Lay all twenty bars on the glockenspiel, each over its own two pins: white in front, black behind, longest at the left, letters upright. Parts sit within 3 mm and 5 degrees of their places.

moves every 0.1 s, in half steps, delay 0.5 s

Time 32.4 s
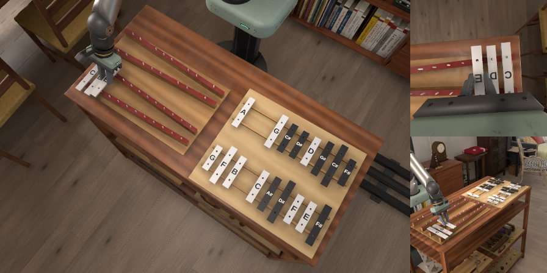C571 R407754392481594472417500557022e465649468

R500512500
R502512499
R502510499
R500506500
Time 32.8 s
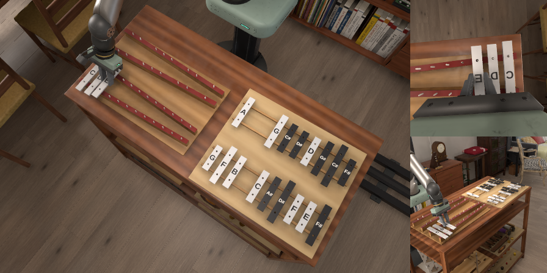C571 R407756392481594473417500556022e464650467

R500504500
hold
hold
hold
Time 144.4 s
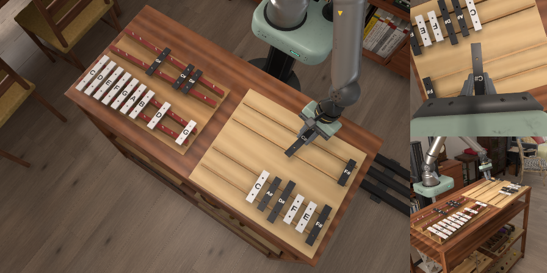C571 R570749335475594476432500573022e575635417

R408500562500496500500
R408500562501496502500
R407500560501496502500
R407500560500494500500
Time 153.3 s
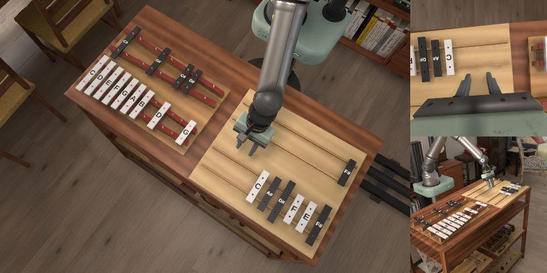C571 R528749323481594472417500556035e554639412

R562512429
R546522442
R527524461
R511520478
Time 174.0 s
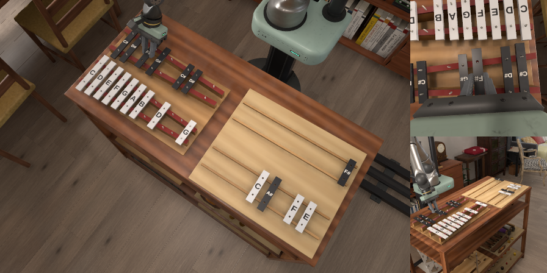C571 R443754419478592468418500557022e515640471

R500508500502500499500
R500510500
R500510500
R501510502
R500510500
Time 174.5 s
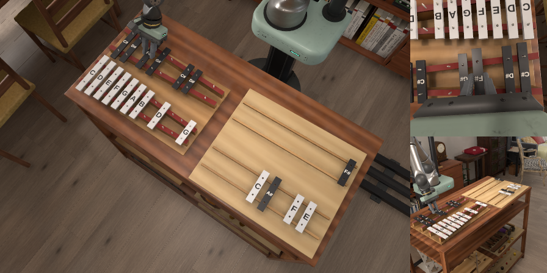C571 R443755419479592467417500556022e514641472

R500510500
R500508500
hold
R500502500
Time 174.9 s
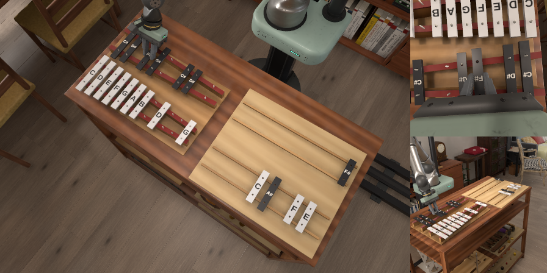C571 R443758419479592468417500556022e513642471

hold
hold
R500500500500500500510
R500500500500500500507
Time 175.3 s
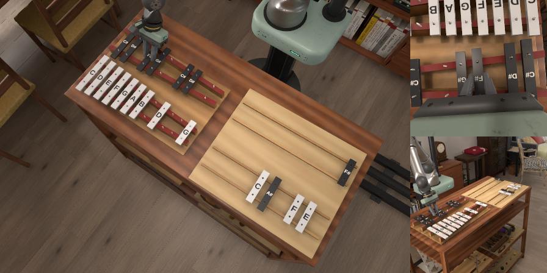C571 R443760419479592468417500556022e511643471

hold
hold
R500496500
R500488500
R504474495
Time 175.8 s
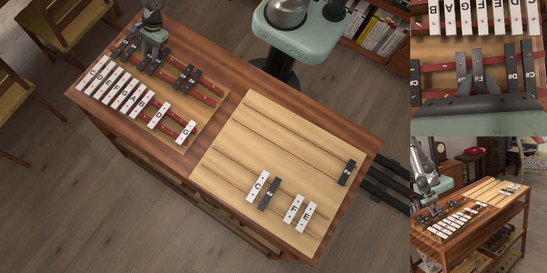C571 R443760419479592468417500556031e511643471

R511460490
R525458471500500500506
R546468449
R560480430
R566490423
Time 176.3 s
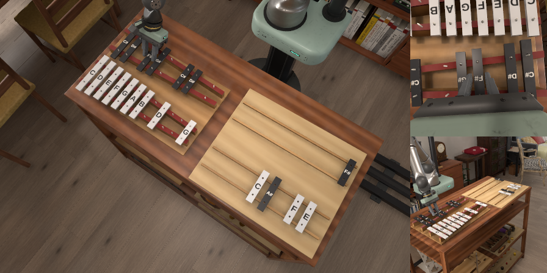C571 R443759419479592468417500556029e512643471

R568498419
R571500420
R571500420502500499500
R571500420
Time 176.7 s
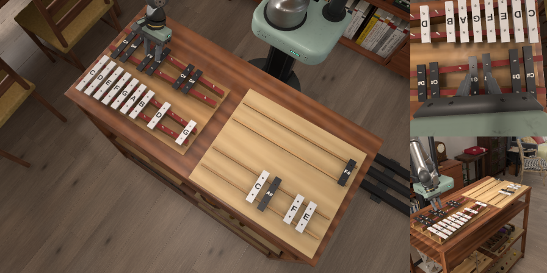C571 R449751412479592468417500556035e519637468

R570500418
R571500420
R571500420502500499500
R571500420
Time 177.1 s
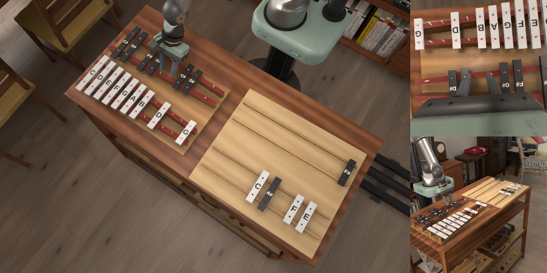C571 R464749395479592468417500556035e526633457

R571500420e525504453
R571500420e523506454
R570500418501500497500e528508449
R571500420e529512448
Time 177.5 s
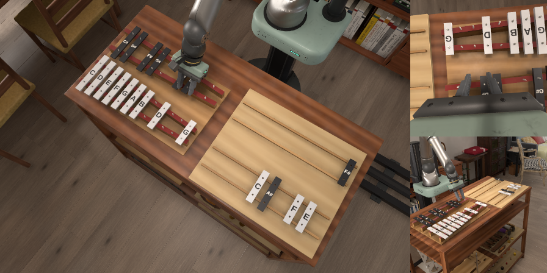C571 R479749377479593469417500556035e534632444

R571500420e530514450
R571500420
R570500418502498499500
R570500418
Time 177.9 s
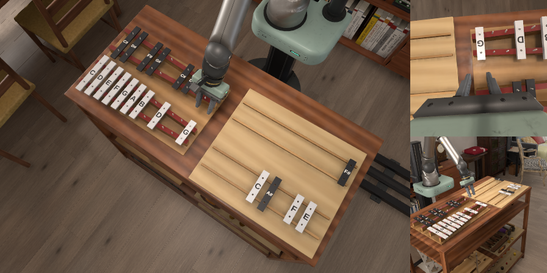C571 R495749359479593470417500556035e540632433

R571500420
R571500420500500500500
R571500420
R571502420
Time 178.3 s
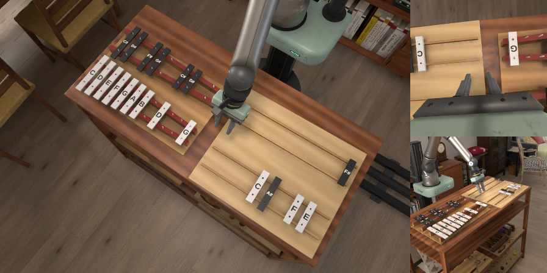C571 R511749341480593470417500556035e547635422

R569502421500500500500
R567506420
R557514427
R542522442
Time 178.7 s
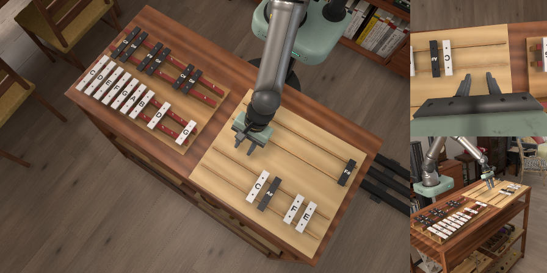C571 R526749323481594471417500556035e553640411

R524522460
R510518477
R502512490
R498508496
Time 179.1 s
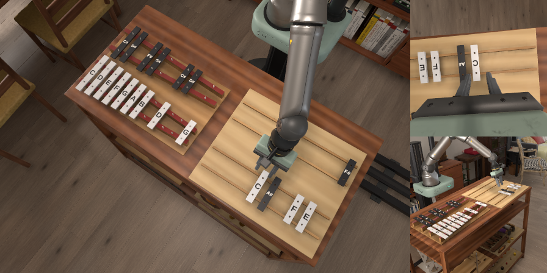C571 R542750306481594472417500556035e560648399

R499504498
hold
hold
hold
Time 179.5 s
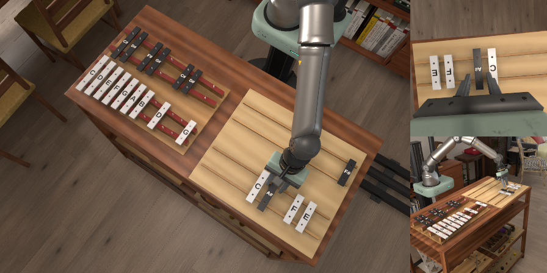C571 R548754296481594472417500556035e563656392

R497506499
R495516496
R493530490
R491538487
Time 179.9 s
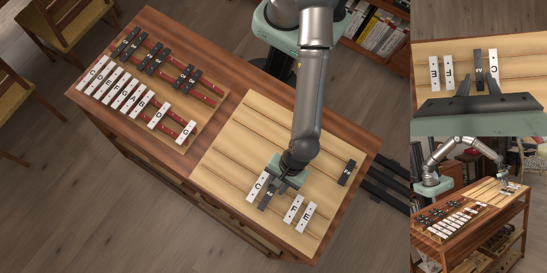C571 R548756296481594471417500556035e563656391

R492538489
R494528492
R497516495500500500500
R498510496
hold
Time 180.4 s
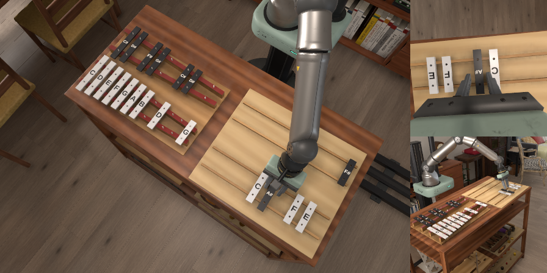C571 R547759294481594471417500556035e563659389

hold
R500500500500500500478
R500500500
hold
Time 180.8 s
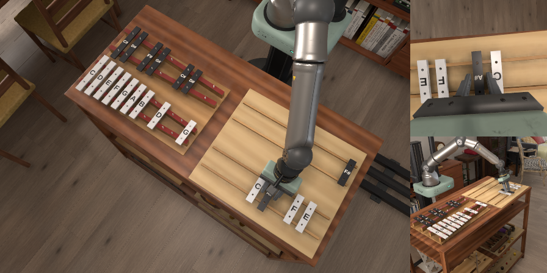C571 R545765292481594472417500556035e562663386

hold
hold
hold
R500490500
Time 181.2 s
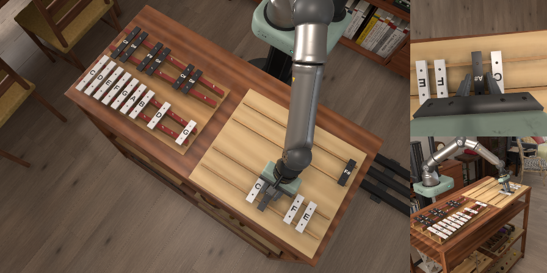C571 R545766292481594472417500556026e562664386

R500478500
R497458504
R490442512
R476436533
R461442554
R445462572e467444558
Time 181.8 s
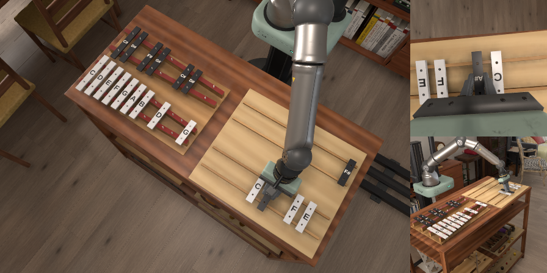C571 R545765292481594472417500556022e562663386

R441486581
R435498583
R438498584
R436500585
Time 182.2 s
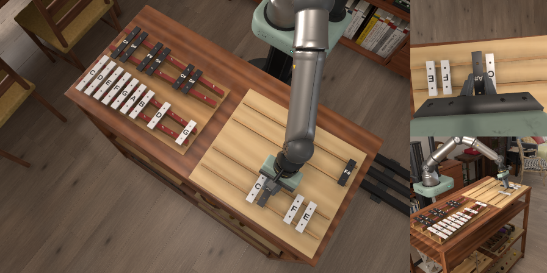C571 R543754296481594471417500556022e561656392

R436500585
R436500585
R436500585
R435500583
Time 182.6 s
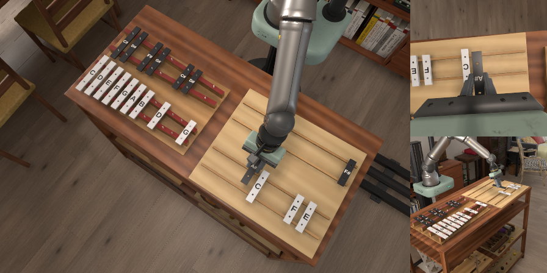C571 R530749313481594471417500556022e554645404

R435500583500502500500
R436500585
R438498584
R436500585
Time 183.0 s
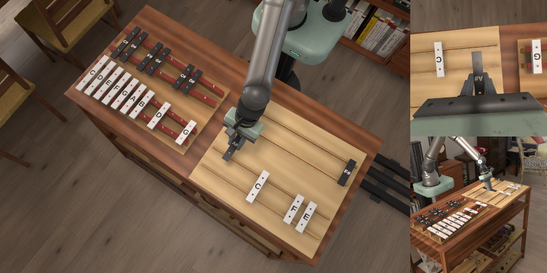C571 R516749331481594471417500556022e548638416

R436500585
R435500583
R435500583
R436500585
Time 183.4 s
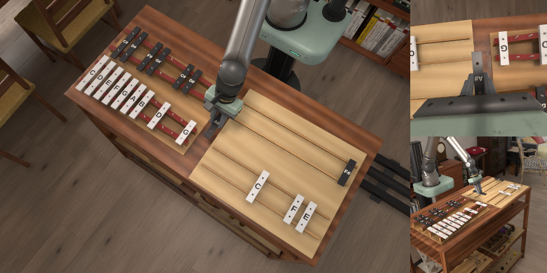C571 R502749350481594471417500556022e543634427

R436500585
R436500585
R437500583
R439502582
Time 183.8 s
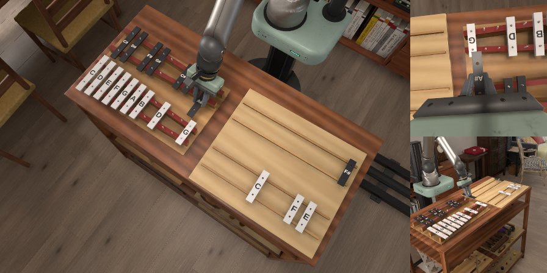C571 R488749369481594472417500556022e537632439

R441506578
R452510564
R465514545
R480516526
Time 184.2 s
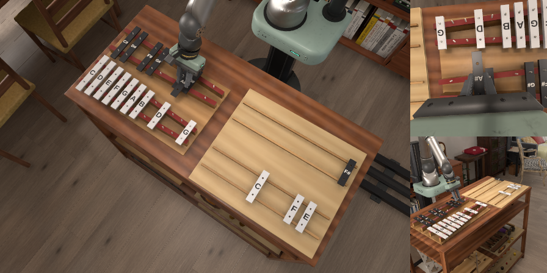C571 R474749388481594472417500556022e532631450

R490516512
R497512504
R501508502
R500504500
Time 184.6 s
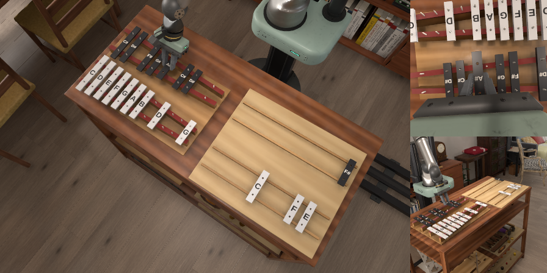C571 R461750404481594471417500556022e526633459

R500502500
hold
hold
hold
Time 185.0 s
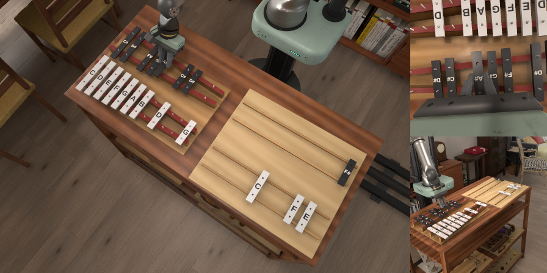C571 R458754408481594472417500556022e523635461

R500502500
R499506498
R499508498
R499506498
R500506500
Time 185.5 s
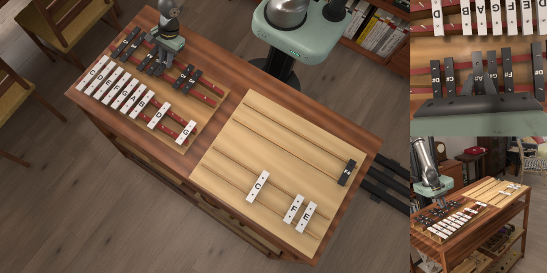C571 R459754408481594472417500556022e523635461

R500510500
R500512500
R502510499
R500510500
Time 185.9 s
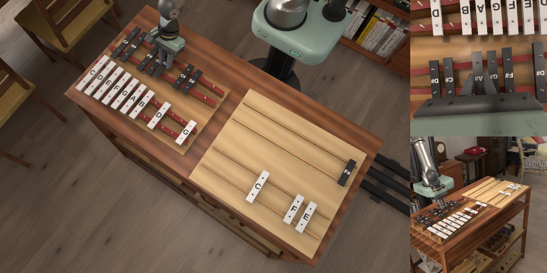C571 R458755408481594472417500556022e522636460

R500510500
R500508500
hold
hold
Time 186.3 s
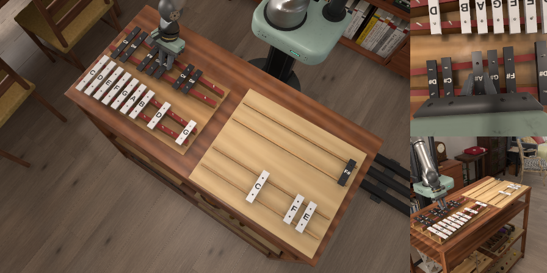C571 R458758408481594472417500556022e520636460

hold
R500500500500500500510
R500500500500500500507
hold
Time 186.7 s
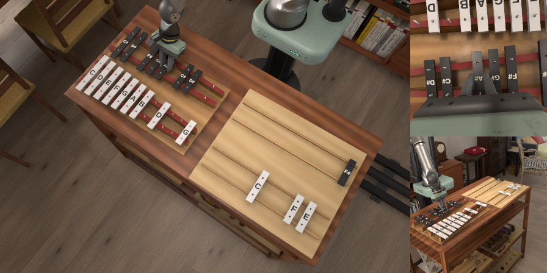C571 R459759408481594472417500556022e519637460

hold
R498496501
R500488500
R503476496
R511462490
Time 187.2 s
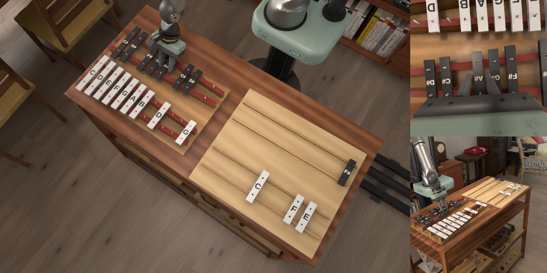C571 R459759408481594472417500556029e519637460

R522460473500500500506
R540468447
R553482429
R561490423
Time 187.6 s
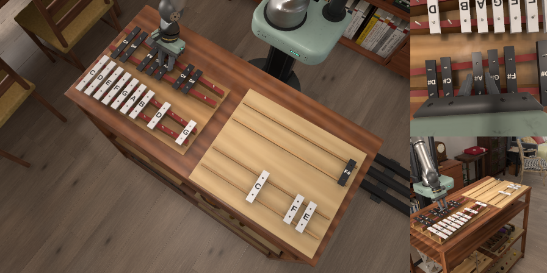C571 R459758408481594472417500556029e520637460

R562498420
R563500417
R565500417
R565500417e522502457
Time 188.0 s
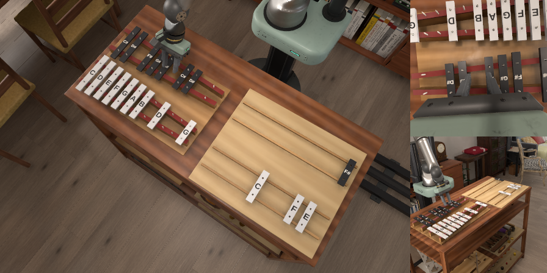C571 R465750399481594472417500556035e527633457

R565500417
R564500419
R566500418
R563500417
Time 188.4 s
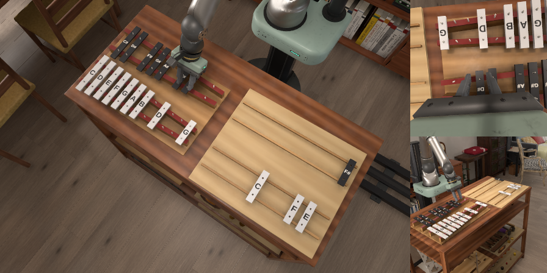C571 R479750382481594472417500556035e533631447

R563500417
R565500417
R565500417500498500500
R564500419
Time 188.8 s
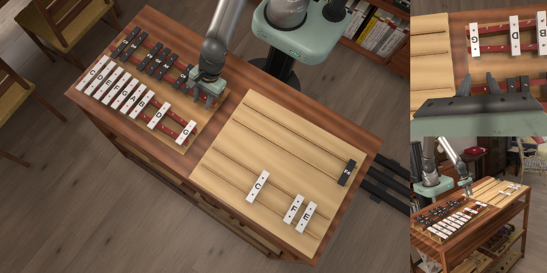C571 R493749363481594472417500556035e539632437

R564500419
R566500418
R563500417
R563500417
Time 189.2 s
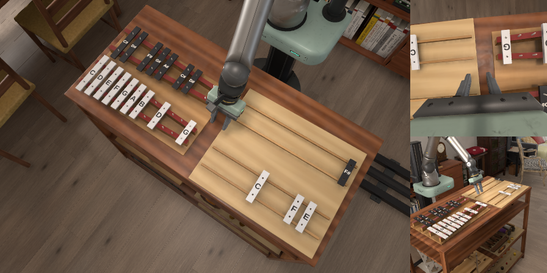C571 R507749345481594472417500556035e545634425

R561504418
R559508419
R549514429
R535520446
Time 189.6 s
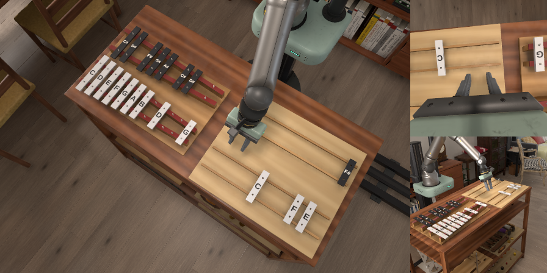C571 R522749327481594472417500556035e551639414

R519522463
R508520480
R503512492
R500506496
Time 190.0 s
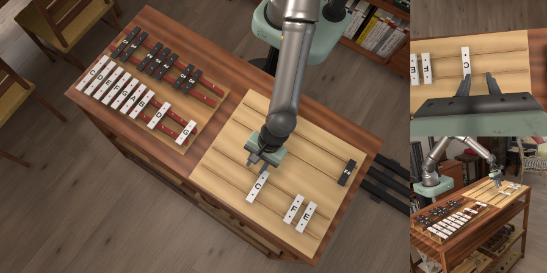C571 R535751309481594472417500556035e557646402

hold
hold
R498500501
hold
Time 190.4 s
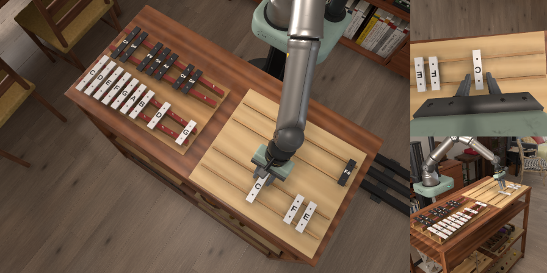C571 R538755302481594472417500556035e559653395

hold
R499508498
R497516495
R495528491
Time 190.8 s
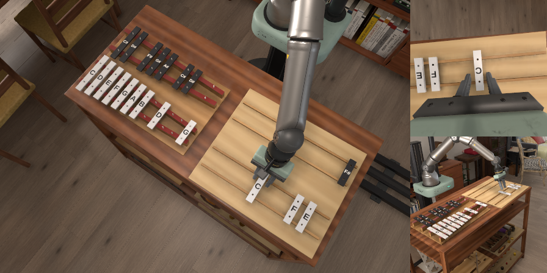C571 R538756302481594472417500556035e559653395

R492536489
R493536490
R494528492
R497516495
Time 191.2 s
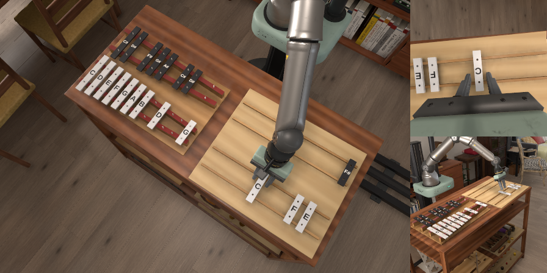C571 R538757301481594472417500556035e559654394

R498510496
hold
hold
R500500500500500500478
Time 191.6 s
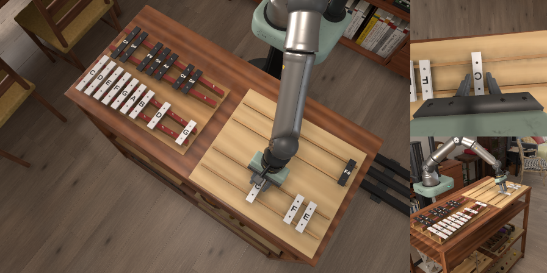C571 R536764299481594472417500556035e558658391

hold
hold
hold
hold
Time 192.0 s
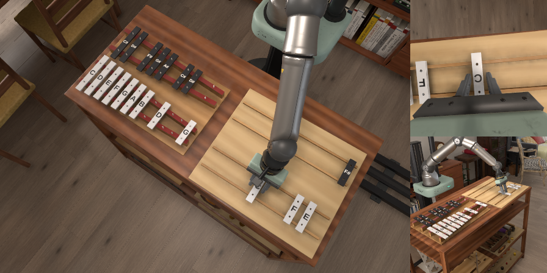C571 R536766299481594472417500556035e557660389

hold
R500490500e493494504
R500476500e491488509
R495456503
R489442508
R466438527
R444442543
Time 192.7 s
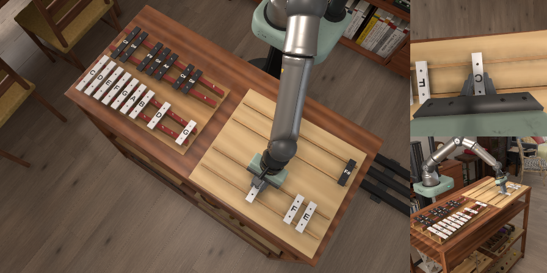C571 R536766299481594472417500556022e557660389

R426462552
R418486559
R414498563
R413498566
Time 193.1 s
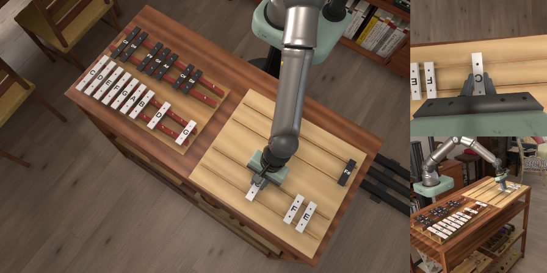C571 R535757299481594471417500556022e556655393

R414500565
R413500563
R413500563
R413500563500502500500
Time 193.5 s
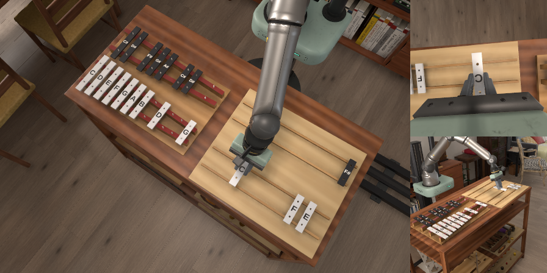C571 R520749310481594472417500556022e549648403

R413500563
R414500563
R413500563
R413500563
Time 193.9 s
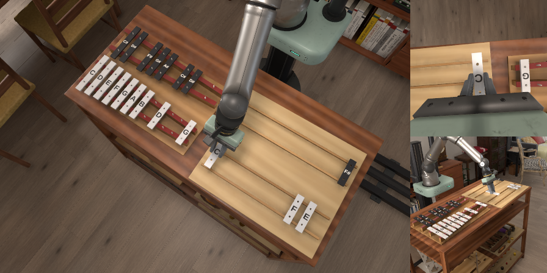C571 R501749325481594472417500556022e540644412

R414500565
R414500565
R415502562
R420506558
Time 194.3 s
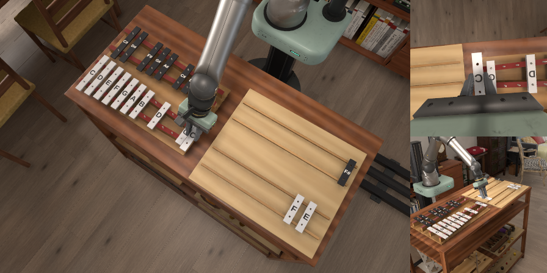C571 R482749339481594472417500556022e530643420

R435510548
R452512534
R473516521
R487516509
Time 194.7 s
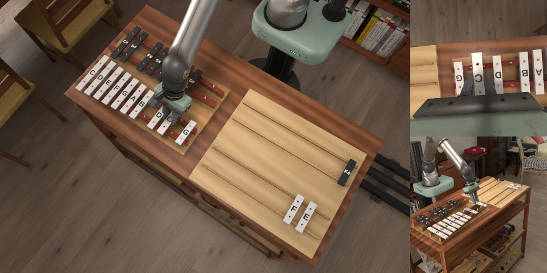C571 R463749353481594472417500556022e521644429

R496512505
R498508501
R500504500
R500502500
